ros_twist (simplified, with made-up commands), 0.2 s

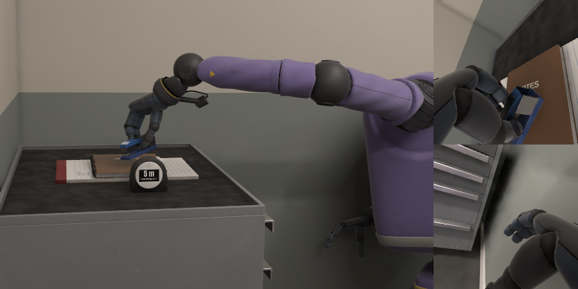R 320 9 643, 7 41 -91, 93 31 21, 83, tips 17 -11 104, 26 92 107, 7 92 107. L 572 688 1031, 14 31 -94, -98 14 -10, 9, tips 18 -21 106, 26 -46 107, 7 -46 107. Camera -303 1782 1259, 51 -84 -16, -85 -52 2

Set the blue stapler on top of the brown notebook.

right_twist: {linear: {x: 0.000, y: 0.000, z: 0.000}, angular: {x: 0.00, y: 0.00, z: 0.00}}
right_gripper: {position: 0.083}
right_thumb: {thumb_x: 0.000, thumb_y: 0.000, thumb_z: 0.000}
right_index: {index_x: 0.000, index_y: 0.000, index_z: 0.000}
right_middle: {middle_x: 0.000, middle_y: 0.000, middle_z: 0.000}
left_twist: {linear: {x: -0.025, y: 0.086, z: -0.007}, angular: {x: 0.01, y: 0.04, z: 0.37}}
left_gripper: {position: 0.000}
left_thumb: {thumb_x: 0.000, thumb_y: 0.000, thumb_z: 0.000}
left_index: {index_x: 0.000, index_y: 0.000, index_z: 0.000}
left_middle: {middle_x: 0.000, middle_y: 0.000, middle_z: 0.000}
